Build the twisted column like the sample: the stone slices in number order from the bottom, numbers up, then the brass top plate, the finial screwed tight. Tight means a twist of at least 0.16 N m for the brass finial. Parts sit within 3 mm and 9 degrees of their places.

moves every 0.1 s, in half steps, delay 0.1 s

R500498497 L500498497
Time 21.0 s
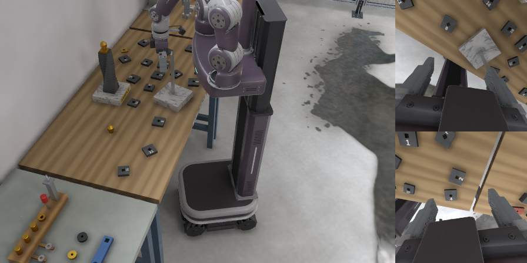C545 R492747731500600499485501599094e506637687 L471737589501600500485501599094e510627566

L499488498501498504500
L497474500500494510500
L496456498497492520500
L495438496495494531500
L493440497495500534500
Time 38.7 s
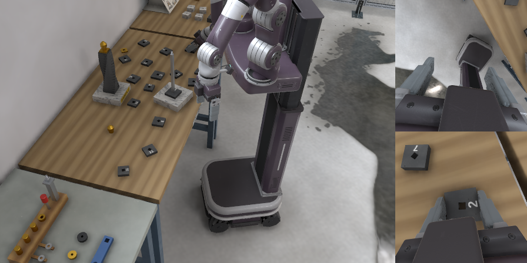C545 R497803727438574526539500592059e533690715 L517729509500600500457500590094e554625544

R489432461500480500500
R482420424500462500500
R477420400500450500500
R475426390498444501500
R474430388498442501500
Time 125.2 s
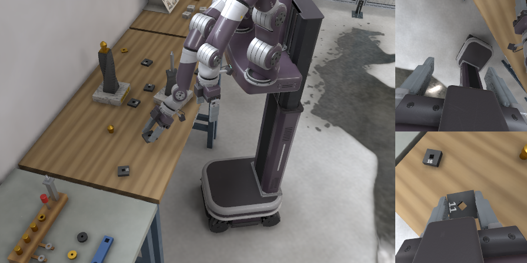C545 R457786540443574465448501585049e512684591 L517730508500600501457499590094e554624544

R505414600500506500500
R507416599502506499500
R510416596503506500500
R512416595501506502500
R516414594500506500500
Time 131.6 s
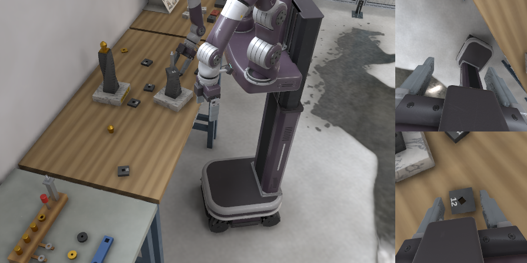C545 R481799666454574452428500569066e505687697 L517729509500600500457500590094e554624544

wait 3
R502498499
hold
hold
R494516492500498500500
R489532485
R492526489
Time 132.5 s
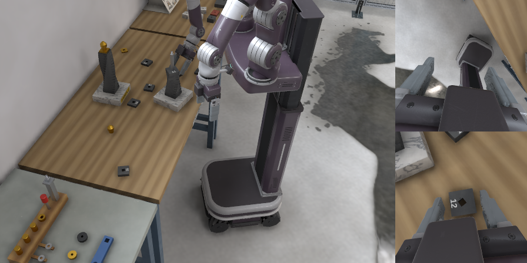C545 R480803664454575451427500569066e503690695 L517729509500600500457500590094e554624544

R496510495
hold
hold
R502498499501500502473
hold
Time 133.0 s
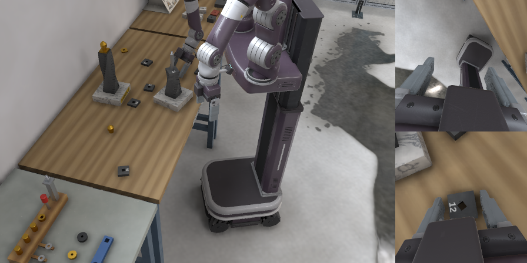C545 R479804663454575452427500569049e502692695 L517729509500600500457500590094e554624544

hold
hold
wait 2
R502476499
R502450496499496498500
R500422476497480500500
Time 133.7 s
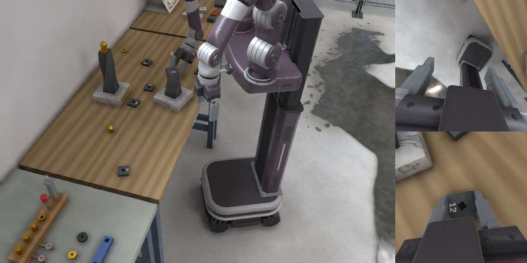C545 R479801663454575452427500569048e503686694 L517729509500600500457500590094e554624544

R497398455498462501500
R497388441500450500500
R496386434497444500500
R499386434497442500500
R504384438497442500500
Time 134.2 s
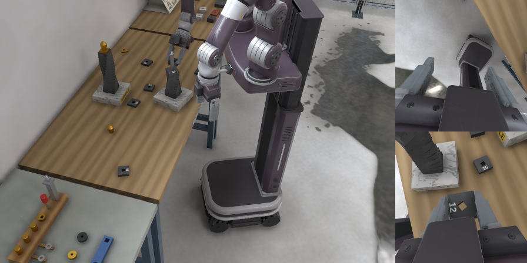C545 R478772650477575438406500535048e501658680 L517729509500600500457500590094e554624544

R507382441497442500500
R509382444497442500500
R511382447499442498500
R513386446499444498500
R510404436497448500500
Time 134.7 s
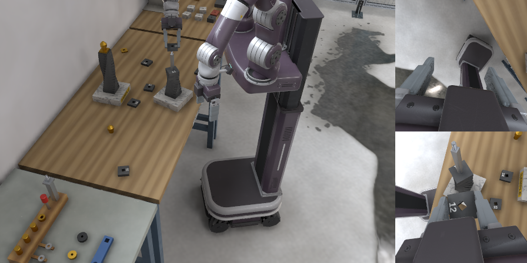C545 R480737633515575436403500477048e510637662 L517729509500600500457500590094e554624544

R509428427497452500500
R507472428499466498500
R503510436499480498500
R500520453497490500500
R501514470498494501500
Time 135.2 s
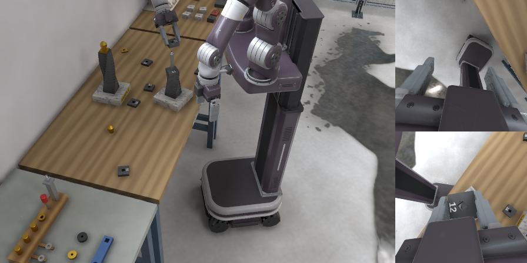C545 R481731616533575442413501451048e508637651 L517730508500600500457500590094e554624544

R502506486
hold
hold
hold
hold
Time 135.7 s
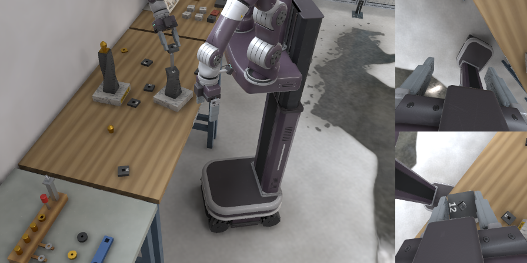C545 R481732613534575443414500450048e507637650 L517729509500600500457500590094e554624544

hold
R504498502
hold
R502498503
hold
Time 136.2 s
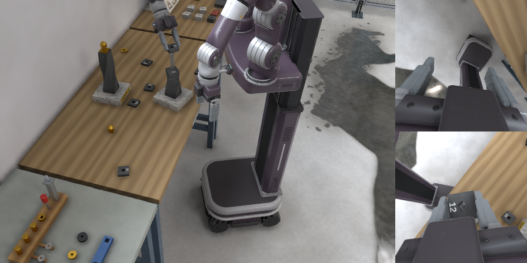C545 R481732613534575443414500450048e507637650 L517729509500600500457500590094e554624544

hold
hold
R503508500
R503518500497500500500
R503520500
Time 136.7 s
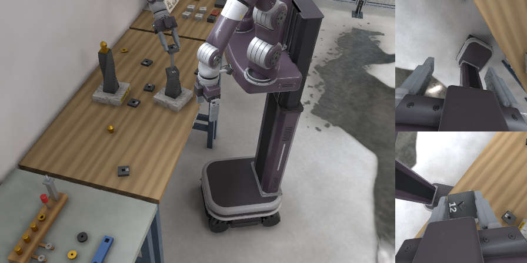C545 R481735613534574442414500450048e506639650 L517729508500600500457500590094e554624544

R501520502
R501520502
R503526500
R503546500
R503568500
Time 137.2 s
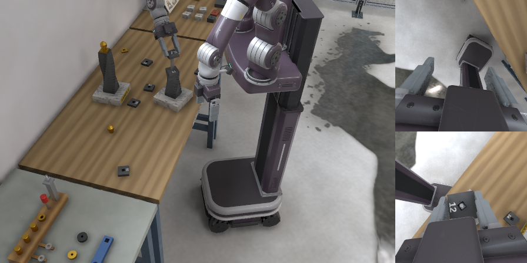C545 R481743613534574442414500450048e501644650 L517729509500600500457500590094e554624544

R501574502
R503566500
R503548500
R503528500501502502517
R503512500
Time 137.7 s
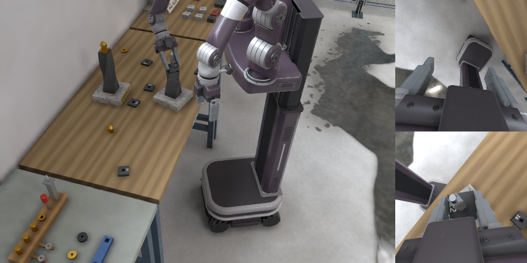C545 R481759613534574442413500450050e493654649 L517729509500600500457500590094e554624544

hold
hold
hold
hold
R493484517
R483474537
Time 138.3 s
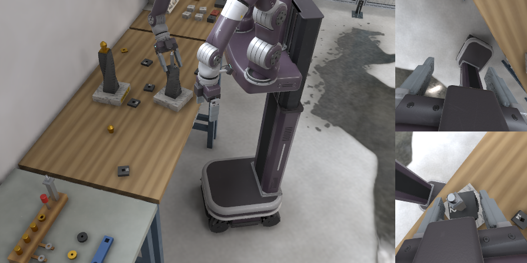C545 R480758614533574442413500450065e493654650 L517730508500600500457500590094e554624544

R466484566500508500500
R454504590500518500500
R448532599500528500500
R448556599500534500500
R450566598502536499500
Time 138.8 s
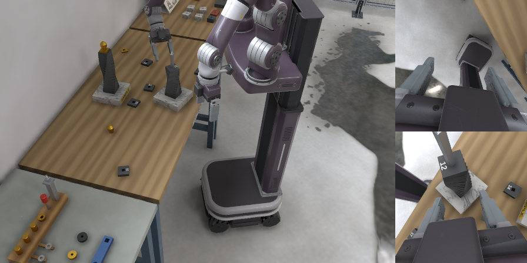C545 R468763637522573436405500468065e490661667 L517729509500600500457500590094e554624544

R450568598503538500500
R451566600501540502500
R452564604501542502500
R451560607504544502500
R453556608504544502500
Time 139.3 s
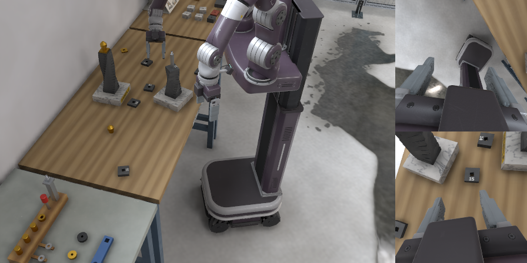C545 R452782668494574433400501509065e489680688 L517729509500600500457500590094e554624544

R453554606501546502500
R457552600501544502500
R461550580503538500500
R468546555503528500500
R475538530502518503500
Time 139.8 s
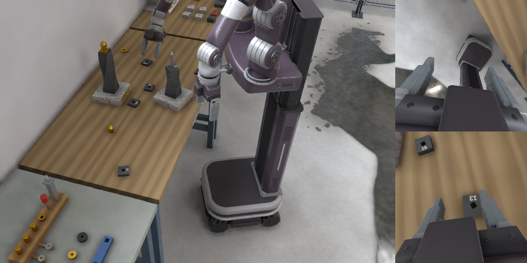C545 R442795689474574438408501539065e493698700 L517729509500600500457500590094e554624544

R484528512502510503500
R494516502501506502500
R499504498
hold
hold
hold
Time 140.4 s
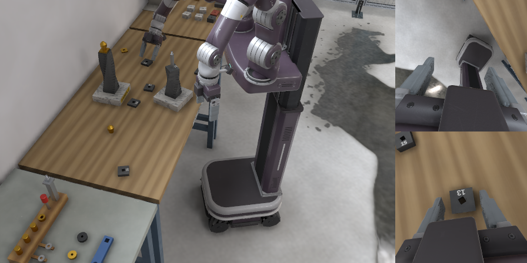C545 R440799691470574440410500544065e493703700 L517729509500600500457500590094e554624544

hold
R502496496
hold
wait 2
R497516490
R493530483500502500500
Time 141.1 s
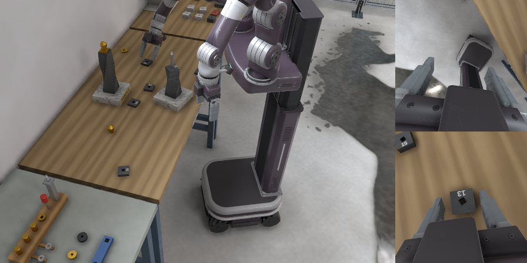C545 R439801690471574439410500544065e492704699 L517729509500600500457500590094e554624544

R493524487
R498510494
R502502496
hold
hold
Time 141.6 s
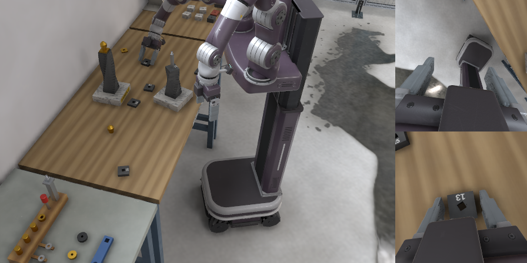C545 R438804688470574440411500545065e492708698 L517729509500600500457500590094e554624544

R502496499500500500473
hold
hold
R502498499
hold
hold
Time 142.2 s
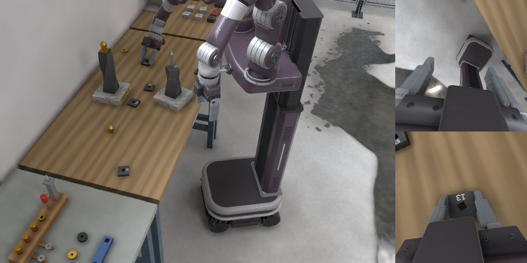C545 R438804688470574440411500545048e492708698 L517729509500600500457500590094e554624544

R502478499
R505456494501496502500
R516430471501482502500
R529414444500468500500
R538408426499456498500
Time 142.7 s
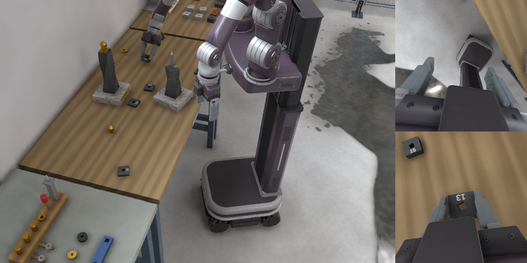C545 R441791682476574437406499534048e490692696 L517729509500600500457500590094e554624544

R543412417499450498500
R545412416499450498500
R548414416499452498500
R549412420499456498500
R548410423499460498500
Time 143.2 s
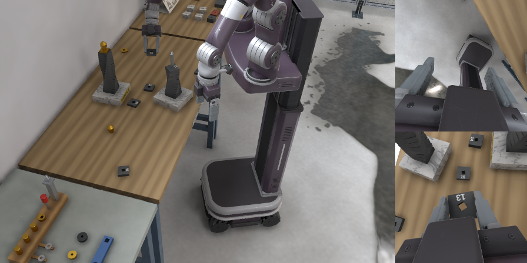C545 R453767660505575434400499491048e490669682 L517729509500600500457500590094e554624544

R547408424499464498500
R547408424499468498500
R546408427499470498500
R547408429498472497500
R547408429498472497500
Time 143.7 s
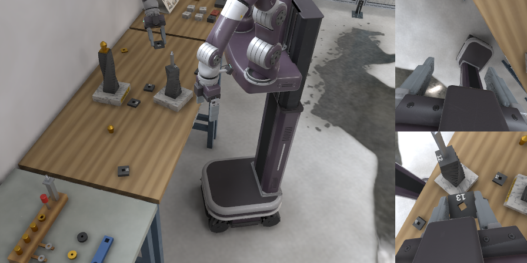C545 R465743639525575439407500462048e497649666 L517729509500600500457500590094e554624544

R548412426499472498500
R548434423497476500500
R550462422497480500500
R544494431499484498500
R535514445499490498500
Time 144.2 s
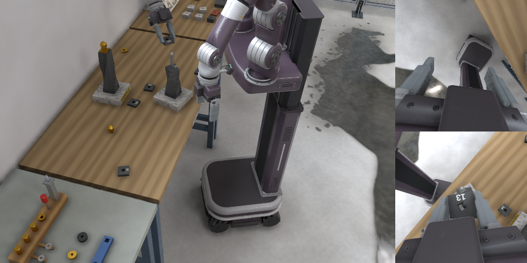C545 R478729619537575445417500444048e506638652 L517729508500600500457500590094e554624544

R523518464
R516512478500498500500
R510504490
hold
hold
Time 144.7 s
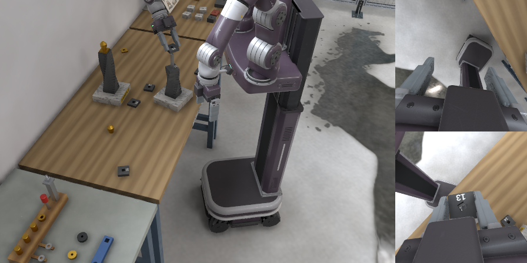C545 R481732613539574446419500442048e506639649 L517729509500600500457500590094e554624544

hold
hold
hold
R501500502
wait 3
R504508502498500501500
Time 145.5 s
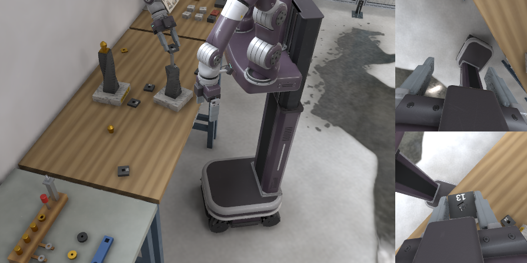C545 R481733613539574446419500442048e506639649 L517729509500600500457500590094e554624544

R504516502
R502520503
R501524502
R501530502
R501538502
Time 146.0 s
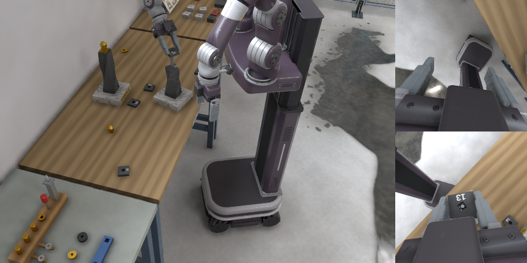C545 R481739613539574445419499442048e502643649 L517729509500600500457500590094e554624544

R503562500
R503578500
R501564502
R503540500500500500517
R504516502
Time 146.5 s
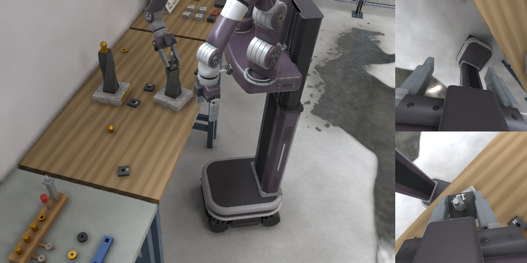C545 R481756613540574445419500442049e494653648 L517729509500600500457500590094e554624544

hold
hold
hold
R500500500
hold
hold
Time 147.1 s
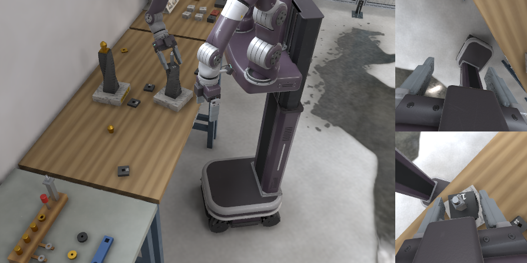C545 R481756613539574445419500442065e494654648 L517729509500600500457500590094e554624544

hold
R495486514
R481476528500504500500
R455490540500514500500
R429512542500528500500
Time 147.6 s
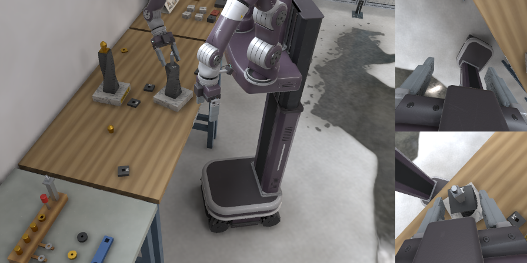C545 R476754618536574443416500446065e493654652 L517729508500600500457500590094e554624544

R418546530500540500500
R415574512500548500500
R416586499501554502500
R420588491502558503500
R429584480502558503500
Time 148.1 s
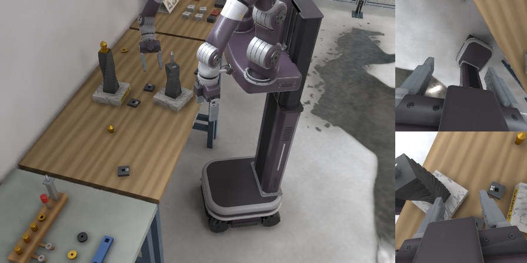C545 R452773621509574433401501488065e484671658 L517729509500600500457500590094e554624544

R433580469500556503500
R439576460500554503500
R447572457501550502500
R456562460501538502500
R469550463501524502500
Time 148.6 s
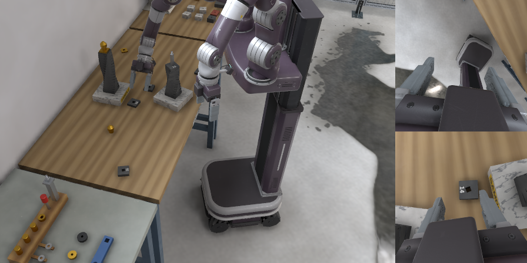C545 R436794610479574436405501533065e480689649 L517729509500600500457500590094e554624544

R480534472502514503500
R488520484501508502500
R497510492
hold
hold
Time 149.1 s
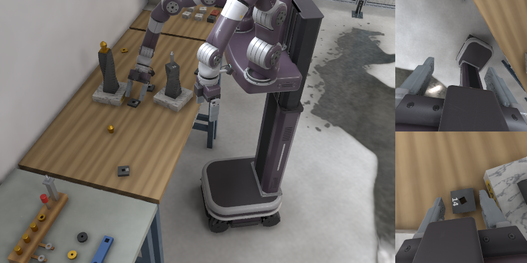C545 R433799606474575439408500539065e480694645 L517729509500600500457500590094e554624544

hold
R496516491501502502500
R491532484
R495526486498502501500
R498510494
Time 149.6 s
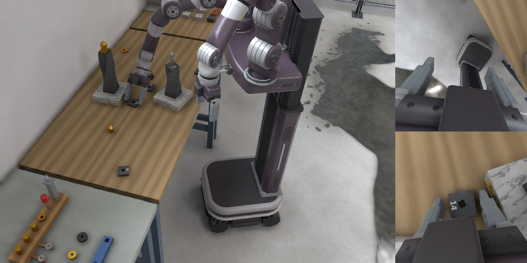C545 R432804604473574439408500540065e480700644 L517729508500600500457500590094e554624544

hold
R503498500
R503498500500500500473
hold
hold
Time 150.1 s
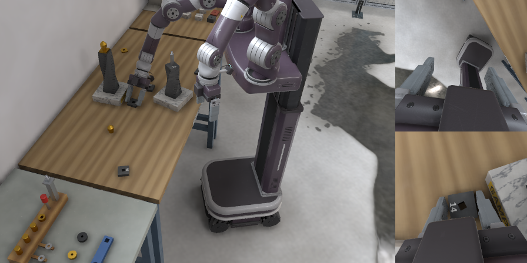C545 R431805603473574439408500540046e480700643 L517729509500600500457500590094e554624544

hold
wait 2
R503478500
R506452501500496500500
R524422502500480500500
R546398506500464500500
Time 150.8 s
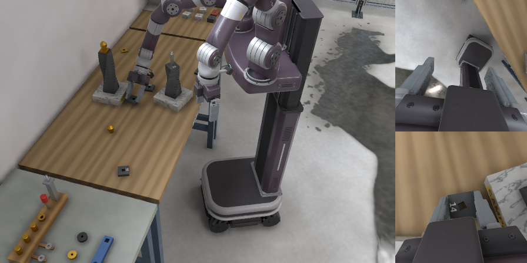C545 R433795604476574437406499535046e480691644 L517730508500600500457500590094e554624544

R560388508502452499500
R569386510500446497500
R570386511499444498500
R567386511499444498500
R563382511500446497500
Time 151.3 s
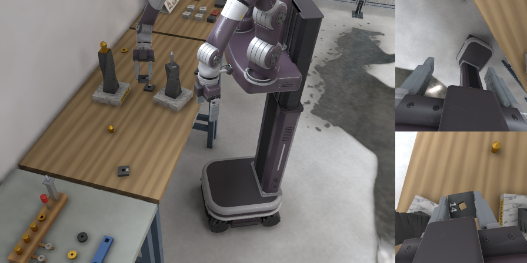C545 R450764606507574434401498488046e487664648 L517729509500600500457500590094e554624544

R558380512500448497500
R555380512500450497500
R554384513500452497500
R563402516500456497500
R573426519499460498500
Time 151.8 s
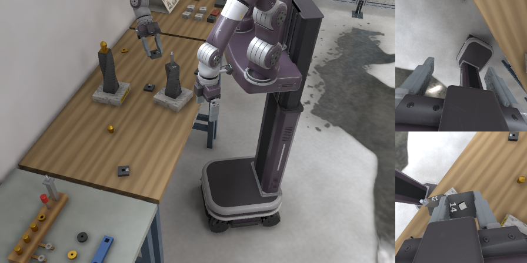C545 R466733610535575444416499446046e498645648 L517729509500600500457500590094e554624544

R573470519499472498500
R566508516500484497500
R550518511500492497500
R533514508500496500500
R516508505
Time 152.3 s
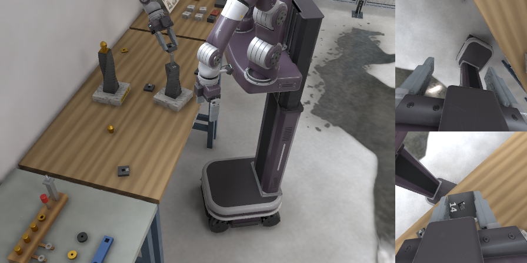C545 R481732613543574449424499435046e504640648 L517729509500600500457500590094e554624544

R508500504500498500500
hold
hold
R503506500
R503516500499502498500
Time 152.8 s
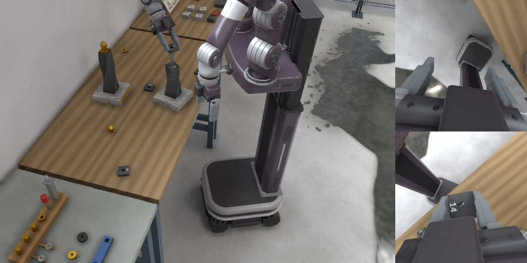C545 R481733613544574450425500434046e504641648 L517729509500600500457500590094e554624544

R503520500
R501522502
R502526503
R504532502
R503550500
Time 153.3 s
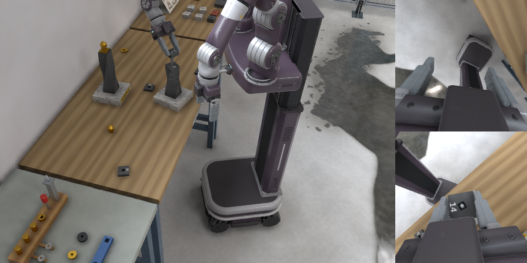C545 R481741613544574449424500435046e500645648 L517729509500600500457500590094e554624544

R503564500
R503554500
R504534502500500500517
R504514502
hold
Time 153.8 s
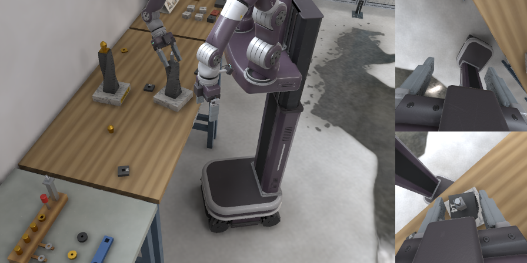C545 R482753614544573449424500435063e494653647 L517729509500600500457500590094e554624544

R503500500
hold
hold
hold
R491484514
R477476529501502502500
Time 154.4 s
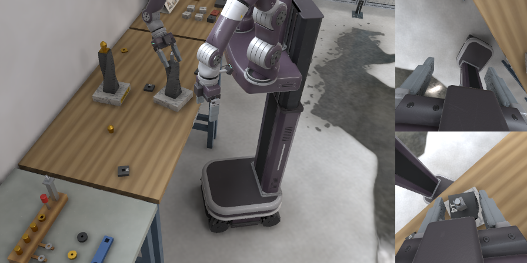C545 R481753614544574449424500435063e494652648 L517730508500600500457500590094e554624544

R458498540501518502500
R441532545500534500500
R439570539500548500500
R445598533500556500500
R447606533500558503500
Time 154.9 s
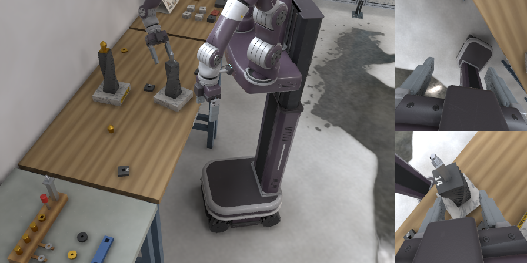C545 R466764625525574437407501464063e488663658 L517729509500600500457500590094e554624544

R451604538501560502500
R453600541501558502500
R454596543502554503500
R460584534504544502500
R466568522503532500500
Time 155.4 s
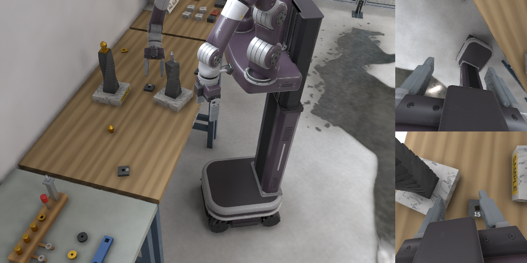C545 R454789634494574433400501509063e483684668 L517729509500600500457500590094e554624544

R474548509501520502500
R484530502502510503500
R494514499501506502500
hold
hold
